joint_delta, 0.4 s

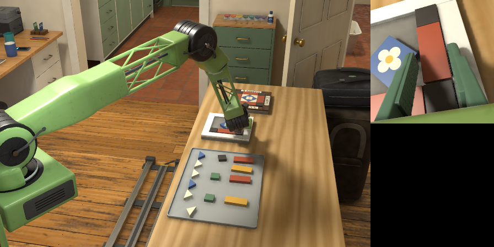R joints 4 76 78 -53 -36 -155, 1149 36 860, 70 42 -58, 52 -85 0, 39. Torso joints 898. Base. Camera -309 -1047 1886, 62 61 -49, 70 -71 -1

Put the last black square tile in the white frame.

R498460524391585679507 B500500500
